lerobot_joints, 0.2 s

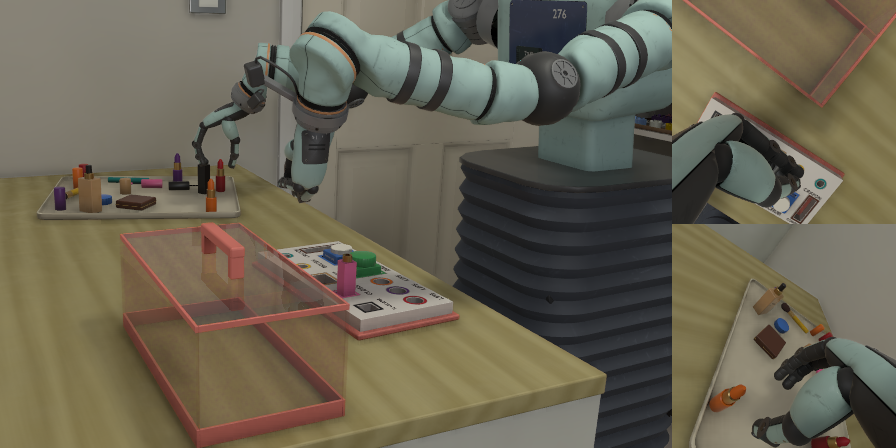R joints 43 45 -30 95 60 -117 113, 567 -317 900, 1 0 -100, 74 -67 1, 41, tips 12 12 105, 20 66 105, 6 66 106. L joints 71 24 -12 42 101 -125 143, 633 146 965, -9 -87 -48, -4 -48 88, 0, tips 10 -34 103, 18 -39 104, 3 -41 105. Torso joints 262. Base. Camera 1049 1068 1195, -45 -85 -27, -89 46 4
{"right_j1.pos": 43.2, "right_j2.pos": 44.8, "right_j3.pos": -29.7, "right_j4.pos": 95.1, "right_j5.pos": 59.6, "right_j6.pos": -117.1, "right_j7.pos": 113.3, "right_grip.pos": 51, "right_thumb_x.pos": 12.5, "right_thumb_y.pos": 12.1, "right_thumb_z.pos": 104.8, "right_index_x.pos": 19.9, "right_index_y.pos": 65.9, "right_index_z.pos": 105.2, "right_middle_x.pos": 6.0, "right_middle_y.pos": 66.0, "right_middle_z.pos": 105.6, "left_j1.pos": 70.6, "left_j2.pos": 23.8, "left_j3.pos": -12.5, "left_j4.pos": 41.6, "left_j5.pos": 100.8, "left_j6.pos": -125.4, "left_j7.pos": 143.1, "left_grip.pos": 0, "left_thumb_x.pos": 10.2, "left_thumb_y.pos": -33.9, "left_thumb_z.pos": 102.9, "left_index_x.pos": 18.3, "left_index_y.pos": -38.8, "left_index_z.pos": 104.4, "left_middle_x.pos": 3.2, "left_middle_y.pos": -41.4, "left_middle_z.pos": 105.2, "t1.pos": 261.8, "forward.pos": 0.0, "left.pos": 0.0, "turn_left.pos": 0.0}

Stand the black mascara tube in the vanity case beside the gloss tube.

{"right_j1.pos": 40.1, "right_j2.pos": 49.0, "right_j3.pos": -26.1, "right_j4.pos": 94.6, "right_j5.pos": 60.5, "right_j6.pos": -115.9, "right_j7.pos": 113.1, "right_grip.pos": 51, "right_thumb_x.pos": 12.6, "right_thumb_y.pos": 12.7, "right_thumb_z.pos": 104.4, "right_index_x.pos": 19.9, "right_index_y.pos": 65.8, "right_index_z.pos": 105.1, "right_middle_x.pos": 5.9, "right_middle_y.pos": 65.7, "right_middle_z.pos": 105.3, "left_j1.pos": 70.6, "left_j2.pos": 23.9, "left_j3.pos": -12.5, "left_j4.pos": 41.7, "left_j5.pos": 100.9, "left_j6.pos": -125.5, "left_j7.pos": 143.2, "left_grip.pos": 0, "left_thumb_x.pos": 10.6, "left_thumb_y.pos": -35.9, "left_thumb_z.pos": 102.3, "left_index_x.pos": 18.3, "left_index_y.pos": -40.0, "left_index_z.pos": 103.8, "left_middle_x.pos": 3.4, "left_middle_y.pos": -40.8, "left_middle_z.pos": 104.4, "t1.pos": 261.8, "forward.pos": 0.0, "left.pos": -0.1, "turn_left.pos": 0.0}
